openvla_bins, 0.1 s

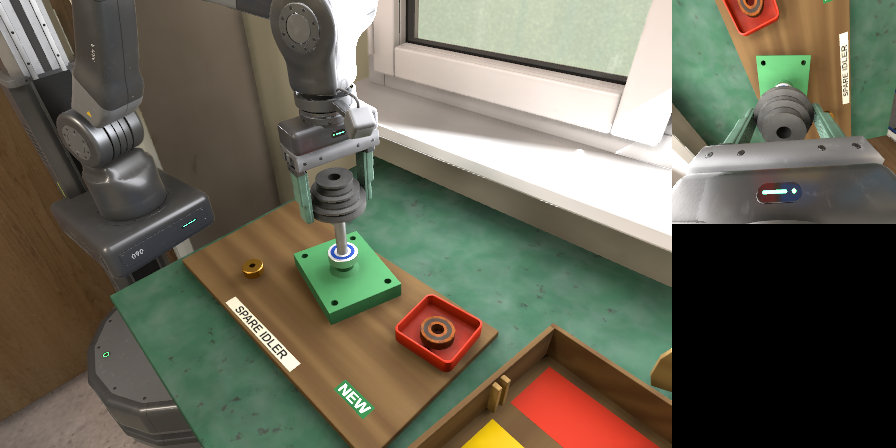R 1 -31 577, 9 79 60, -87 36 -34, 77. Camera 482, -9 -79 -60

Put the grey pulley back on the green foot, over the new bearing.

128 132 131 128 128 128 156
